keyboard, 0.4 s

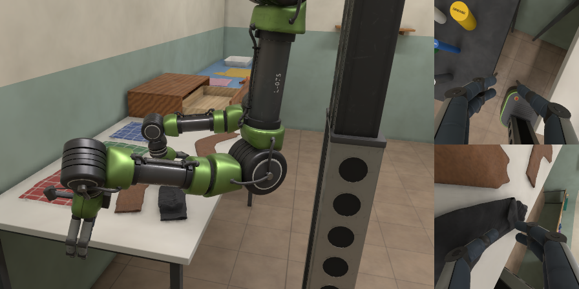R -103 587 1205, 55 64 53, 46 -77 45, 27, tips 0 -23 145, 12 22 146, -12 22 146. L -271 492 644, -21 98 -1, -3 0 100, 34, tips 0 26 145, 12 -25 147, -12 -25 147. Base. Camera 642, 1 37 93, 100 -3 0

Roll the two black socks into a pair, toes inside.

R> d2 r15 w2 k9 j10 z7 thumb 0 -2 0 index 0 3 0 middle 0 3 0
